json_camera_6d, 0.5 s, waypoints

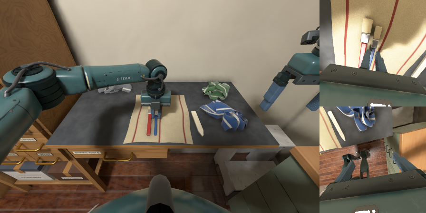R 324 -4 323, 0 74 67, 100 0 0, 110. L -15 39 563, -1 74 67, 100 1 0, 15. Base. Head 0 42. Camera 1290, 0 -74 -67
{"right": {"position": [0.324, -0.004, 0.323], "rotation": [0.001, -0.671, 0.742, 1.000, 0.001, 0.000], "gripper": 0.110}, "left": {"position": [-0.015, 0.039, 0.563], "rotation": [0.008, -0.670, 0.742, 1.000, 0.012, -0.001], "gripper": 0.015}, "base": [0.000, 0.000, 0.000], "head": [0.001, 0.735]}

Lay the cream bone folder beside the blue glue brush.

{"right": {"position": [0.324, -0.004, 0.323], "rotation": [0.000, -0.671, 0.742, 1.000, 0.001, 0.000], "gripper": 0.110}, "left": {"position": [-0.015, 0.028, 0.553], "rotation": [0.008, -0.670, 0.742, 1.000, 0.012, -0.001], "gripper": 0.015}, "base": [0.000, 0.000, 0.000], "head": [-0.011, 0.734]}
